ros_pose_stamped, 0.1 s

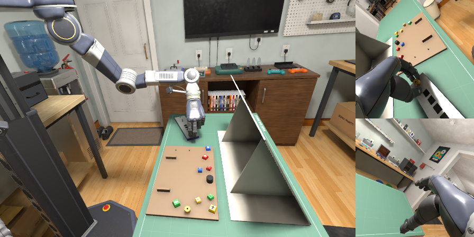R 485 -236 250, 64 -5 -77, 76 -5 64, 96, tips 15 -12 123, 21 106 124, 4 106 125, -13 107 122, -28 104 102. L 486 362 33, 0 1 -100, -44 90 1, 18, tips 15 -31 124, 24 -65 126, 6 -64 126, -10 -42 56, -23 -41 51. Base. Camera 734 -235 471, -40 77 -49, 90 43 -7
right_pose: {position: {x: 0.4845, y: -0.2357, z: 0.2500}, orientation: {x: 0.688, y: 0.640, z: 0.233, w: 0.250}}
right_gripper: {position: 0.0960}
right_thumb: {thumb_x: 0.0150, thumb_y: -0.0121, thumb_z: 0.1230}
right_index: {index_x: 0.0211, index_y: 0.1057, index_z: 0.1242}
right_middle: {middle_x: 0.0040, middle_y: 0.1064, middle_z: 0.1253}
right_ring: {ring_x: -0.0125, ring_y: 0.1067, ring_z: 0.1216}
right_little: {little_x: -0.0281, little_y: 0.1044, little_z: 0.1022}
left_pose: {position: {x: 0.4864, y: 0.3622, z: 0.0331}, orientation: {x: 0.226, y: -0.974, z: -0.003, w: 0.001}}
left_gripper: {position: 0.0183}
left_thumb: {thumb_x: 0.0151, thumb_y: -0.0311, thumb_z: 0.1244}
left_index: {index_x: 0.0237, index_y: -0.0648, index_z: 0.1255}
left_middle: {middle_x: 0.0061, middle_y: -0.0641, middle_z: 0.1256}
left_ring: {ring_x: -0.0100, ring_y: -0.0425, ring_z: 0.0563}
left_little: {little_x: -0.0225, little_y: -0.0410, little_z: 0.0512}
base: {forward: 0.0000, left: 0.0000, turn_left: 0.000}

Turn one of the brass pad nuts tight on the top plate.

right_pose: {position: {x: 0.4844, y: -0.2359, z: 0.2500}, orientation: {x: 0.688, y: 0.640, z: 0.233, w: 0.250}}
right_thumb: {thumb_x: 0.0149, thumb_y: -0.0120, thumb_z: 0.1231}
right_index: {index_x: 0.0211, index_y: 0.1056, index_z: 0.1243}
right_ring: {ring_x: -0.0126, ring_y: 0.1067, ring_z: 0.1216}
left_pose: {position: {x: 0.4856, y: 0.3604, z: 0.0333}, orientation: {x: 0.447, y: -0.894, z: -0.003, w: 0.002}}
left_gripper: {position: 0.0196}
left_thumb: {thumb_x: 0.0151, thumb_y: -0.0302, thumb_z: 0.1244}
left_index: {index_x: 0.0236, index_y: -0.0650, index_z: 0.1255}
left_middle: {middle_x: 0.0061, middle_y: -0.0633, middle_z: 0.1256}
left_ring: {ring_x: -0.0100, ring_y: -0.0410, ring_z: 0.0613}
left_little: {little_x: -0.0215, little_y: -0.0395, little_z: 0.0557}
base: {forward: 0.0001, left: -0.0001, turn_left: 0.000}
